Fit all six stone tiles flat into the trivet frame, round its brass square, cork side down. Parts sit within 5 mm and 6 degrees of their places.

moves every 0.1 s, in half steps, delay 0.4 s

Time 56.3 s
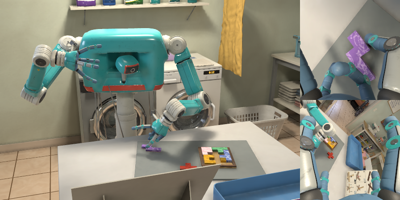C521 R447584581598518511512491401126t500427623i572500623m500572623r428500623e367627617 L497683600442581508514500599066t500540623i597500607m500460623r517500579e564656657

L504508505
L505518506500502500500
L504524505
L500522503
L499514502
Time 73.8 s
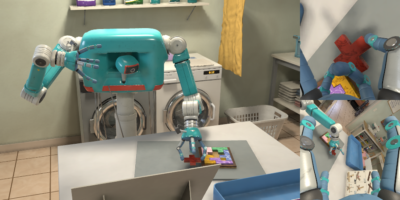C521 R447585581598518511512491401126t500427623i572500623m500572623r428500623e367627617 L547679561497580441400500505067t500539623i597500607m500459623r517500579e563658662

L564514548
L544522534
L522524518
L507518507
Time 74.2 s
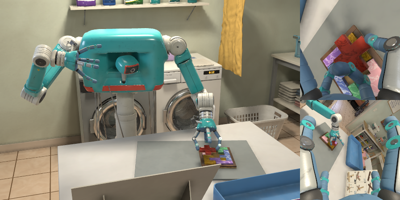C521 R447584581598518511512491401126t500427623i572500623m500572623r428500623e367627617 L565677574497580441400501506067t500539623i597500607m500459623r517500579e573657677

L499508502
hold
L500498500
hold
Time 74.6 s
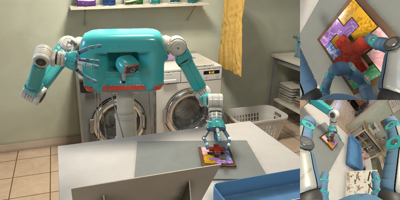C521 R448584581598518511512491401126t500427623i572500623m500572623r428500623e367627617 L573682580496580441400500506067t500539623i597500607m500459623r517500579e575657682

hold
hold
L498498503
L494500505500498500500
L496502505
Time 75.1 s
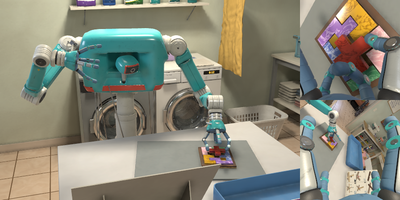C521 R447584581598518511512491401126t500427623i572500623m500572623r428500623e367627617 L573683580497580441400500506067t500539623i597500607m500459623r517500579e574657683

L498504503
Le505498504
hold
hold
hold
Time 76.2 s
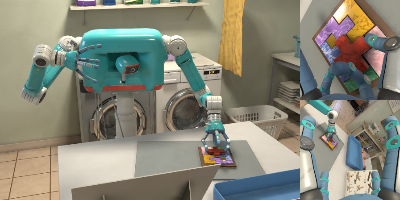C521 R447584581598518511512491401126t500427623i572500623m500572623r428500623e367627617 L572684581497580441400500505067t500539623i597500607m500459623r517500579e574657683

hold
hold
hold
hold
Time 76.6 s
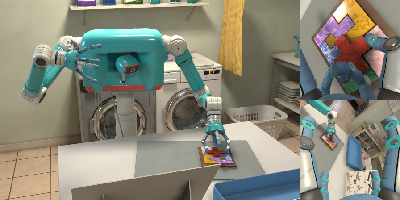C521 R447584581598518511512491401126t500427623i572500623m500572623r428500623e367627617 L573686581497580440400500505067t500539623i597500607m500459623r517500579e573658684

Lt500513500m500489500
Lt500521498m500485500
Lt500524497m500485500
L500498500t500505499m500495500
Lt500493501m500503500
Lt500488502m500506500
Lt500492501
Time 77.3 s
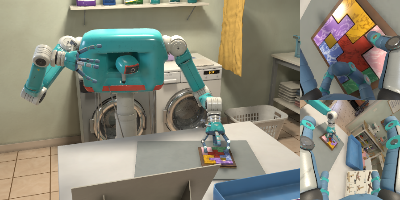C521 R447584581598518511512491401126t500427623i572500623m500572623r428500623e367627617 L573686581497580440400500505083t500549623i597500607m500453623r517500579e573658684

Lm500503500
hold
hold
L499482502
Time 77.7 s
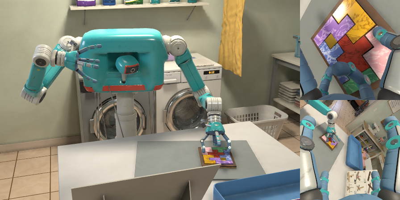C521 R447584581598518511512491401126t500427623i572500623m500572623r428500623e367627617 L573686581497580440400500505088t500551623i597500607m500450623r517500579e573658684

L499464502
L499450504
L499444509
L493434520
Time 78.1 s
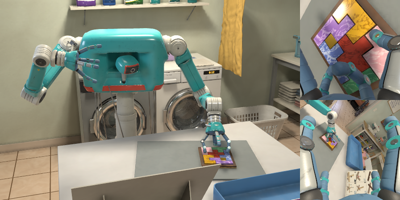C521 R447584581598518511512491401126t500427623i572500623m500572623r428500623e367627617 L572685581497580440400500505084t500548623i597500607m500452623r517500579e574657684

L488428531
L486428539
L487430542
L488444533
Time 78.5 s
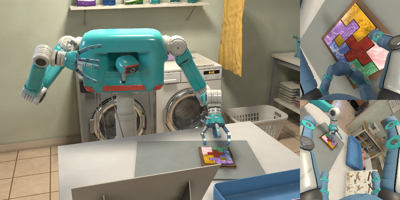C521 R448584581598518511512491401126t500427623i572500623m500572623r428500623e367627617 L572673583497580440400500505083t500548623i597500607m500452623r517500579e576656683

L491460523
L496476512
hold
hold
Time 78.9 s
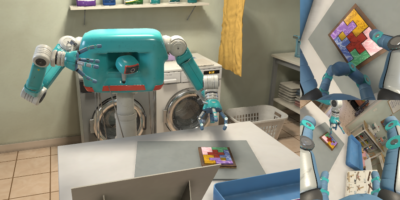C521 R447584581598518511512491401126t500427623i572500623m500572623r428500623e367627617 L569659591498580440400500505083t500548623i597500607m500452623r517500579e579654684

hold
hold
hold
hold
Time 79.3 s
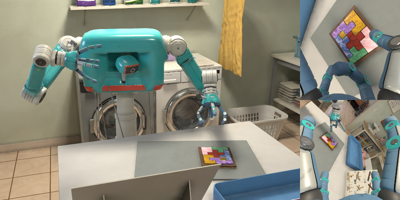C521 R448584581598518511512491401126t500427623i572500623m500572623r428500623e367627617 L569656592497580440400500505083t500548623i597500607m500452623r517500579e579654684

hold
hold
hold
hold
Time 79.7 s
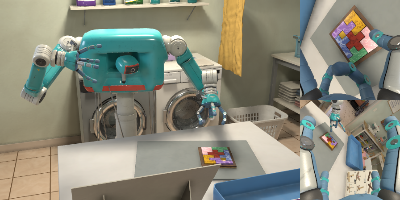C521 R447584581598518511512491401126t500427623i572500623m500572623r428500623e367627617 L569656592497580440400500505083t500548623i597500607m500452623r517500579e579654684

hold
hold
hold
hold
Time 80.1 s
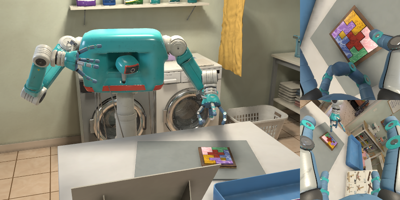C521 R447584581598518511512491401126t500427623i572500623m500572623r428500623e367627617 L569657592497580440400500505083t500548623i597500607m500452623r517500579e579654684

done
